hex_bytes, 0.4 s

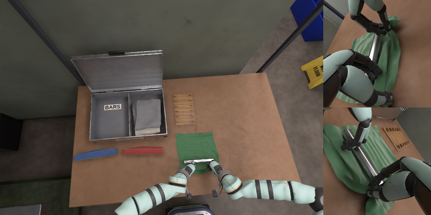R 258 1011 38, 0 100 0, -36 0 93, 0, tips 14 36 105, 18 47 105, 2 39 105. L 143 1022 25, -1 100 0, -69 -1 -73, 36, tips 13 -15 105, 18 -63 105, 3 -63 105. Base. Camera 1891, 0 94 35, 100 0 0

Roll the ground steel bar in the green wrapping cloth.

800800800800800800FFF8008008008008008008008008007FD8018678008008008EF800800800800800800800800800800800800
